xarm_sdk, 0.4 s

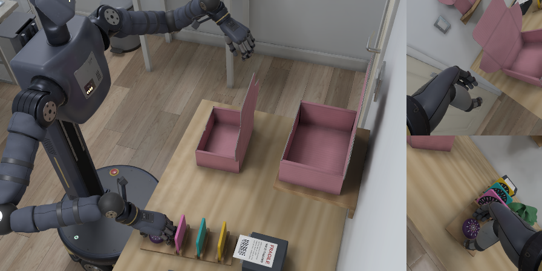R 471 -343 27, 0 0 -100, 93 36 0, 64, tips 15 7 124, 21 86 125, 4 86 126, -12 87 122, -28 83 109. L 549 322 237, 19 6 -98, -89 44 -14, 30, tips 15 -24 125, 21 -69 125, 4 -69 125, -12 -69 121, -27 -71 109. Base. Camera 931 -977 1313, -26 62 -74, 94 33 -6
right.set_servo_cartesian([470.9, -343.1, 26.9, -179.8, -0.1, 110.8])
right.set_gripper_position(563)
right.move_thumb(14.7, 7.1, 124.4)
right.move_index(20.7, 85.7, 125.3)
right.move_middle(4.4, 85.6, 125.7)
right.move_ring(-12.0, 86.9, 121.7)
right.move_little(-27.8, 82.8, 109.3)
left.set_servo_cartesian([548.8, 322.3, 237.1, -171.9, 7.9, -115.5])
left.set_gripper_position(267)
left.move_thumb(14.9, -24.0, 124.6)
left.move_index(20.9, -69.1, 125.3)
left.move_middle(3.8, -69.2, 125.4)
left.move_ring(-12.1, -69.4, 121.1)
left.move_little(-27.3, -71.4, 109.4)
base.move(0.0, 0.0, 0.0)

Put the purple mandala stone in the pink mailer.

right.set_servo_cartesian([470.7, -343.0, 21.8, -180.0, 0.0, 110.8])
right.set_gripper_position(344)
right.move_thumb(14.8, 14.1, 124.4)
right.move_index(20.7, 77.2, 125.3)
right.move_middle(4.4, 77.9, 125.6)
right.move_ring(-12.7, 78.6, 121.7)
right.move_little(-27.9, 75.0, 109.3)
left.set_servo_cartesian([548.2, 323.0, 237.0, -171.9, 7.9, -115.5])
left.set_gripper_position(266)
left.move_thumb(15.0, -23.9, 124.6)
left.move_index(20.9, -68.8, 125.3)
left.move_middle(3.8, -69.3, 125.3)
left.move_little(-27.4, -71.5, 109.4)
